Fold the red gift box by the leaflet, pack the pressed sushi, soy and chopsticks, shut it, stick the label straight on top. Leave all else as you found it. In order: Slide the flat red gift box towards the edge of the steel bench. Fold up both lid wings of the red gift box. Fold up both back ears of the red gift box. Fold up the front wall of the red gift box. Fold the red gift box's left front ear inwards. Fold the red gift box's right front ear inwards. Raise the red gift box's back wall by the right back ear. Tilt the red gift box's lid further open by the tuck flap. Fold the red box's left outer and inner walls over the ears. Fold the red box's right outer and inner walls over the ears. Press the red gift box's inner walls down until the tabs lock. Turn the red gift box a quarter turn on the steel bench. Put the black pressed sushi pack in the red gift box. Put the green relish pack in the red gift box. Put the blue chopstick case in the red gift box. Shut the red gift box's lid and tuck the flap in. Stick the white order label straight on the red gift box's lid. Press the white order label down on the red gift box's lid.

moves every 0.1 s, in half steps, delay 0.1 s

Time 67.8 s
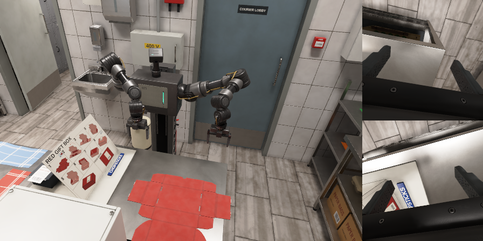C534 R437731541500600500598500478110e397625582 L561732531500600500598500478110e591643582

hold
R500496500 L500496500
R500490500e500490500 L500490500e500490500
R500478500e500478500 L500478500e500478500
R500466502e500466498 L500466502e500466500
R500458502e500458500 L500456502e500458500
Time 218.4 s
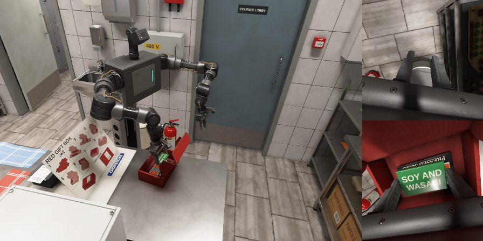C534 R479736499514599501460507409079e410642483 L545750597515598485443496418030e556661660

R501510504492494506500
hold
hold
hold
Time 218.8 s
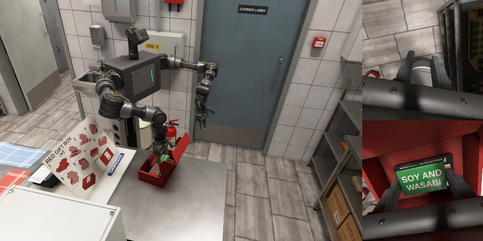C534 R479738500509599496464500407079e420642486 L544750597515598485443496418030e556661660

hold
hold
R501498502
hold
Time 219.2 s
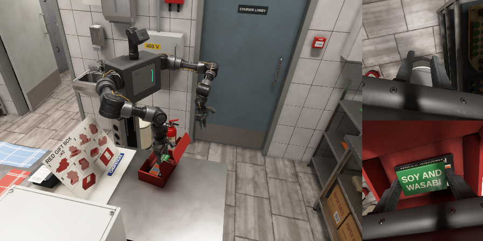C534 R479738500510599496464500407079e420642486 L545750597515598485443496418030e556661660

hold
R500498500
hold
hold
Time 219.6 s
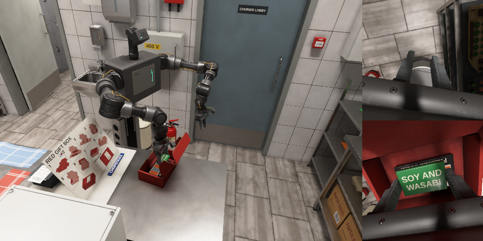C534 R479738500510599496464500407079e420642486 L545750597515598485443496418030e556661660

R500530503
R499558506
R499576506
R501566502
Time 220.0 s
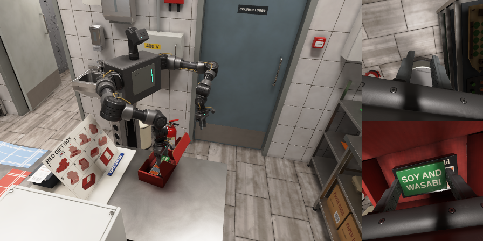C534 R479744501509599496464500407079e421645486 L544750597515598485443496418030e556661660

R500552500
R498538501
R498520501
R498508501500500500508
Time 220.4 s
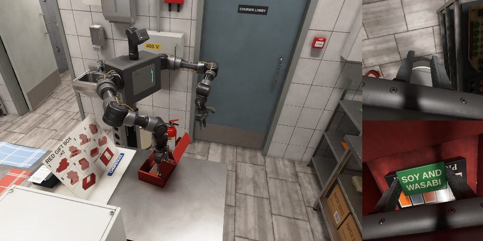C534 R480754501509599496464500407079e423652486 L545750597515598485443496418030e556661660

R500500500
hold
hold
hold
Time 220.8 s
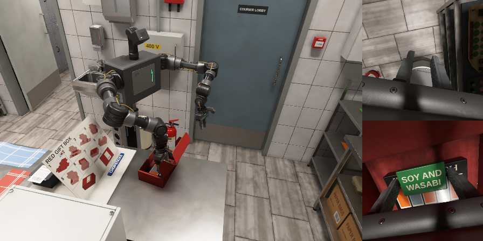C534 R479755501509599496464500407087e423653486 L545750597515598485443496418030e556661660

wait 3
R497500500
hold
hold
R500500500
hold
hold
R500482500
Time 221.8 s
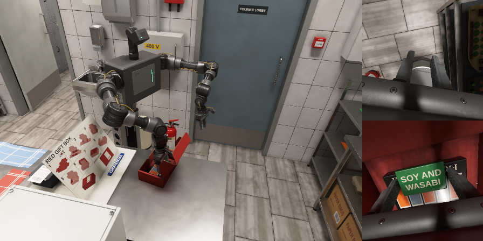C534 R479755500509599496464500407087e423653486 L545750597515598485443496418030e556661660

R500460500e494470499
R500424500e487444499
R491402501500504500460e477432499
R450410506506518505500e449442490
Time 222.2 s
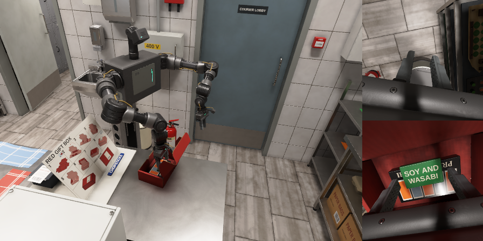C534 R479745500510599496464500407087e422648486 L545750597515598485443496418030e556661660

R405434509513534511500e416464479
R374460509519552513500e397482476
R371474506521564512500
R386490505521572512500
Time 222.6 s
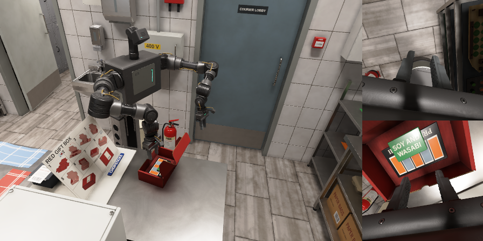C534 R465733502505600501446504416046e408640483 L545750597515598485443496418030e556661660

R405504504521576512500
R416520503520578510500
R416532499517580510500
R402536501517578510500
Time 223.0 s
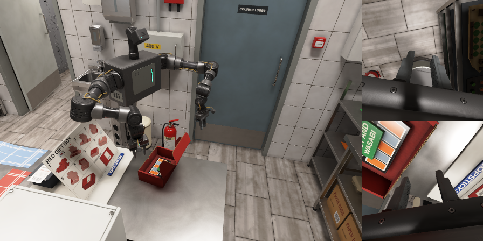C534 R443734502502599515409508458047e388643480 L545750597515598485443496418030e556661660

R389536506515574511500
R376528515513564511500
R373520522510552510500
R391512523507536507500
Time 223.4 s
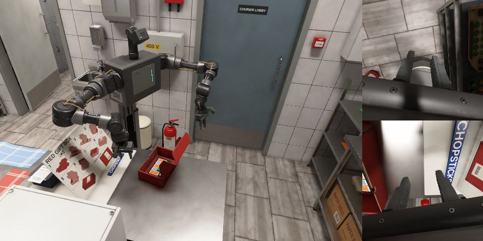C534 R425740503504597522400504501047e365651482 L544750597515598485443496418030e556661660

R421510520506522505500
R459506512502510503500
R485504503501504502500
R500500500
